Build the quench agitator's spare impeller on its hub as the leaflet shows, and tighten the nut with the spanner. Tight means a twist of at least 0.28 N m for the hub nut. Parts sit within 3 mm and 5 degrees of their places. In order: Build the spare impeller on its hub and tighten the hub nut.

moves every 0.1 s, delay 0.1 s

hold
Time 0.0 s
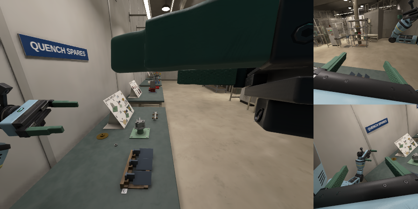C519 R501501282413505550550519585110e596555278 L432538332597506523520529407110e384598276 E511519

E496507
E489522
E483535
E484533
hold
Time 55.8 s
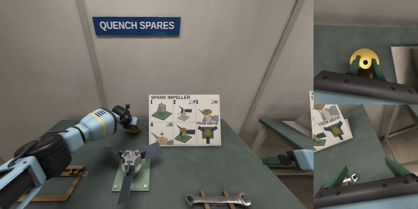C527 R605587312507582557599500488110e642571220 L463622402515582555597500474033e421568303 E507527

L506466465500505496500e459485490
L508468460500505497500
L508469458499505497500
L508471458499506498500
L508473457500506499500
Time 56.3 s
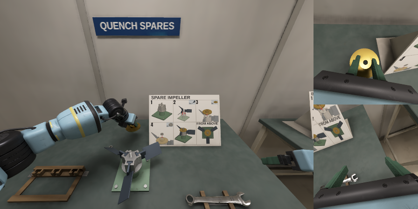C527 R606587312507582557599500488110e642571220 L467604384524581553594494466033e401561297 E507527

L509476456500506499500
L508478455499505500500
L508479454500505501500e483488490
L508482453500505502500
L508486452500505503500
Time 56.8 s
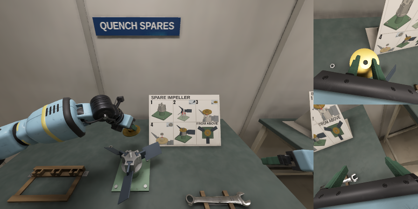C527 R606587312507582557599500488110e642571220 L471592360529581551590494457033e389556291 E507527

L508489452501505503500
L508495456501504502500
L507500462501502502500
L505503472e499498499
L504504481e498498499
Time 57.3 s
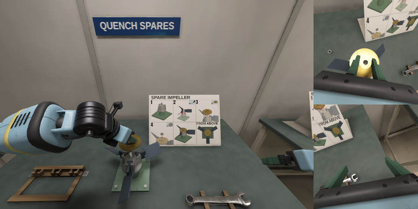C527 R606587312507582557599500488110e642571220 L475588335529582550587499451033e385554288 E507527

L502502490
hold
hold
hold
L500500500
L500501499500501501500
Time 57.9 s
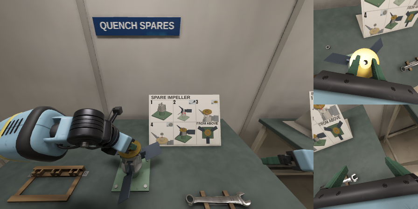C527 R606587312507582557599500488110e642571220 L476589330529582550587499451033e384554287 E507527

L500502499
L500504500
L500505500
L500505500
L500505499
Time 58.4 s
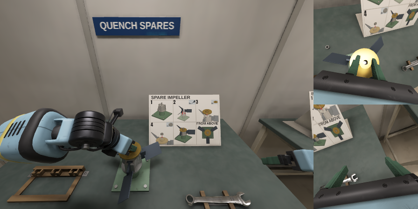C527 R606587312507582557599500488110e642571220 L476591330528582550586500450033e384555287 E507527

L500505499
L500505500
L500505500
L500505500
L499504500
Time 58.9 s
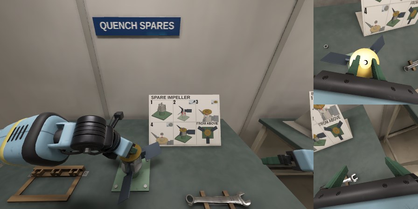C527 R606587312507582557599500488110e642571220 L476594330529582550586500450033e384556287 E507527

L499505500
L500505500
L500505499
L500505499
L500505500
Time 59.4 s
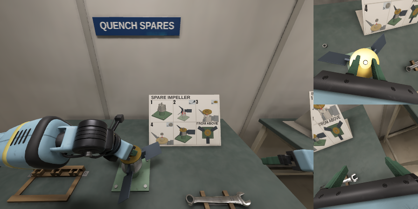C527 R606587312507582557599500488110e642571220 L475597330529582550586500450033e384558287 E507527

L500505500
L500505500
L500505500
L500504500
L500504500
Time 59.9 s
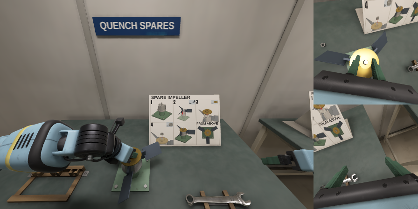C527 R606587312507582557599500488110e642571220 L476600330529582550586500450033e384559287 E507527

hold
L500500500
hold
hold
hold
hold
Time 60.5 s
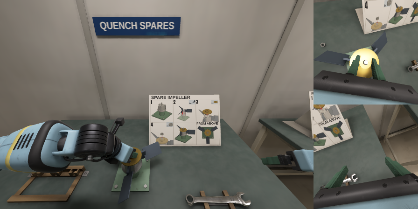C527 R606587312507582557599500488110e642571220 L476600330529582550586500450033e384560287 E507527

hold
L500500499500500501513
hold
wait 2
L500497500
L499487498
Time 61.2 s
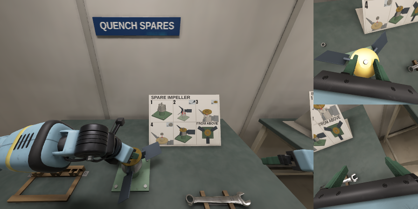C527 R606587312507582557599500488110e642571220 L476600330528582550587501450046e384559287 E507527

L495477499499501500500
L485474505497503502500
L475479515496506504497
L467493525495509504500
L462505531494511502500
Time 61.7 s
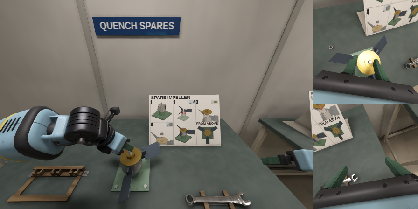C527 R605587312507582557599500488110e642571220 L469590333528585546584502446046e381554285 E507527

L460513533495511500500
L462518532498510499500e489504488
L464522531500509498500
L465525531502509498500
L466529531504508497500
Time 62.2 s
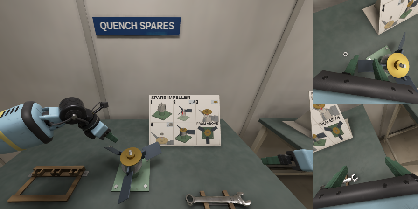C527 R606587312507582557599500488110e642571220 L449597350535587534572498431043e374556278 E507527

L469532529505506497500
L476534525505504498500
L484534520504503498500
L494528512503501499500
L501519506
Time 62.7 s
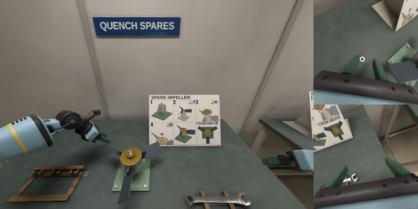C527 R606587312507582557599500488110e642571220 L435615364543583536564499423043e374564277 E507527

L503509502
hold
hold
hold
L502509501500503500491
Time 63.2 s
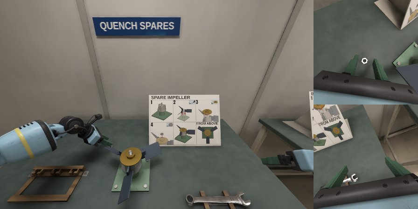C527 R606587312507582557599500488110e642571220 L435620366543582537565500424043e375566277 E507527

L504517502500505500500
L505520502499504500500
L503517502500503500500
L501515501
L501512500
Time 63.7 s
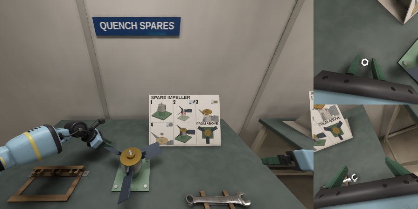C527 R606587312507582557599500488110e642571220 L437628366545582534559500420034e378570279 E507527

L500507500
hold
L500502500499500500500
L500502500499500500466
hold
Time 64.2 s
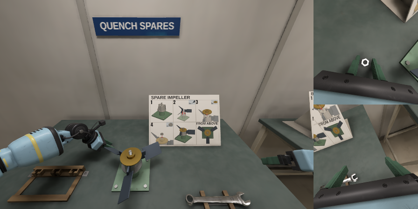C527 R605587312507582557599500488110e642571220 L437630367546582534559500420033e378571279 E507527

hold
hold
hold
hold
L502492498
L503481497
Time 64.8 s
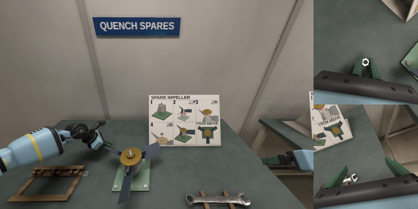C527 R606587312507582557599500488110e642571220 L437630367546582534560500420018e378571279 E507527

L506469495498499500500e495484500
L510464490496497500500e495481500
L513461485493495501500
L517460482491493501500
L521462479491490502500
